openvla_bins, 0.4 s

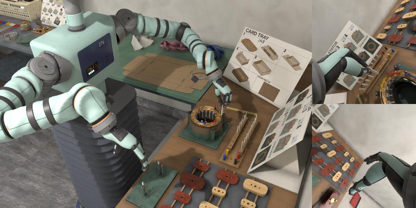R -70 148 799, 7 79 61, 85 27 -45, 81, tips 13 -10 103, 18 89 104, 3 90 105. L 285 2 1241, 13 81 57, -69 -34 64, 0, tips 13 -33 104, 14 -44 106, 6 -37 59. Base. Camera 1765, -7 -79 -61

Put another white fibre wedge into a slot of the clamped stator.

128 128 128 128 128 128 255 128 128 128 128 128 128 128 128 128 90 138 151 132 181 168 0 128 128 128 128 128 128 128 128 128 128 128 128
